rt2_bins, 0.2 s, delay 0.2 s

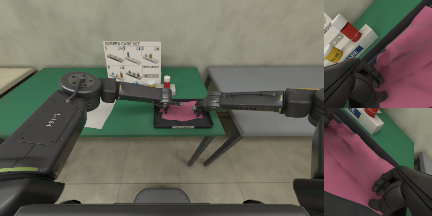R 535 -213 19, -12 1 -99, 99 0 -12, 14, tips 13 26 104, 20 53 105, 5 53 105, -8 34 56, -18 33 50. L 559 -24 19, -12 0 -99, -99 0 12, 14, tips 13 -26 105, 20 -53 105, 5 -52 105, -8 -34 55, -18 -33 50. Base. Head 0 49. Camera 132 -1 535, 66 0 -75, 0 -100 0

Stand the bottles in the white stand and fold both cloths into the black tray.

0 126 128 128 128 128 128 209 128 128 128 128 128 128 128 129 128 128 128 128 128 128 128 123 126 128 128 128 128 209 128 128 128 128 128 128 128 128 128 128 128 128 128 128 128 128 128 128 128 128
